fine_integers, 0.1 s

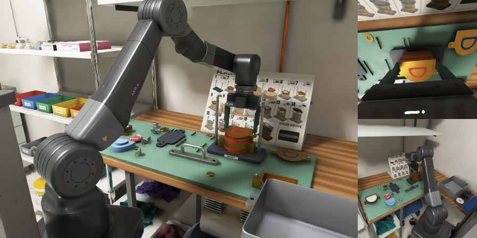R 515 -389 101, -15 5 -99, -32 -95 0, 96. Base. Camera -400 -358 448, 92 20 -33, 20 -98 -2
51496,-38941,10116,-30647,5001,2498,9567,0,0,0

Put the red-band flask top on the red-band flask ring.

51399,-38945,11093,-30632,5042,2516,8574,-7,2,-5
